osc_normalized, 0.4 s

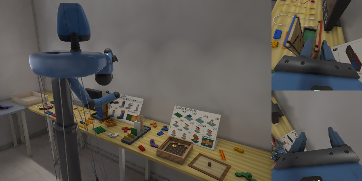R 704 257 635, 74 32 -59, 67 -27 69, 70. L 588 303 195, 8 81 -58, 99 -10 0, 32. Base. Camera -803 -1142 881, 78 57 -26, 59 -81 -1

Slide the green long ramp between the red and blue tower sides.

[0.000, 0.000, 0.000, 0.000, 0.000, 0.000, -0.48, -0.059, -0.410, 0.107, -0.136, -0.043, -0.031, 0.33, 0.000, 0.000, 0.000]
